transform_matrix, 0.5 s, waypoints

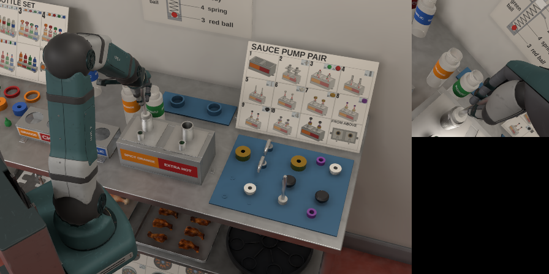R 424 328 226, 0 0 -100, 76 65 0, 2, tips 15 37 125, 21 53 126, 4 56 126. Base. Camera -166 -826 1350, 41 57 -71, 80 -61 -3
matrix: -0.646 0.764 0.000 0.424 0.764 0.646 0.000 0.328 0.000 0.000 -1.000 0.226; gripper: 0.002; thumb: 0.015 0.037 0.125; index: 0.021 0.053 0.126; middle: 0.004 0.056 0.126
base: 0.000 0.000 0.000

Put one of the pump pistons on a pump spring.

matrix: -0.644 0.765 0.001 0.424 0.765 0.644 -0.002 0.327 -0.002 0.000 -1.000 0.193; gripper: 0.000; thumb: 0.016 0.044 0.122; index: 0.021 0.050 0.124; middle: 0.004 0.053 0.124
